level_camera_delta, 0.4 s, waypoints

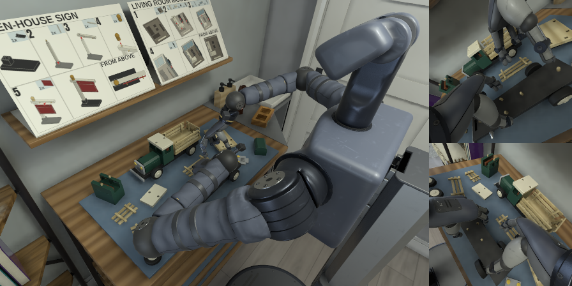R 44 680 773, 24 91 -34, -93 31 18, 90, tips 15 -5 125, 23 99 125, 6 99 125, -10 40 66, -22 39 59. L 8 737 683, 6 99 9, 74 1 -67, 72, tips 15 -4 125, 23 -91 126, 7 -92 125, -10 -40 65, -21 -39 59. Base. Camera 820, 3 63 78, 100 -5 0

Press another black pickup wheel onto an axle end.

R486520466521520509499t500500500i500500500m500501500r500500500l500500500 L463488429497523502503t500503499i500499499m500500500r500500501l500500501 B500500500
